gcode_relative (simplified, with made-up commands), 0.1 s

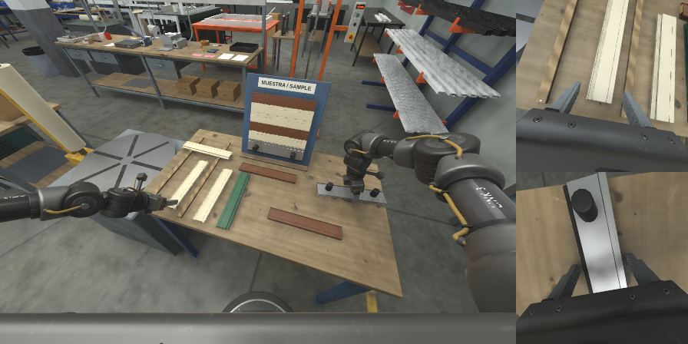R 586 -443 16, -5 -30 -95, -99 17 0, 85. L 520 385 59, 56 -18 -81, -30 -95 0, 76. Base. Head 0 49. Camera 129 0 678, 66 0 -75, 0 -100 0

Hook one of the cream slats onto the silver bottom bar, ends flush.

T1 G91 G1 X0.0 Y0.0 Z0.0 A0.0 B0.0 C0.0 S85.3
T2 G91 G1 X0.1 Y0.0 Z-7.3
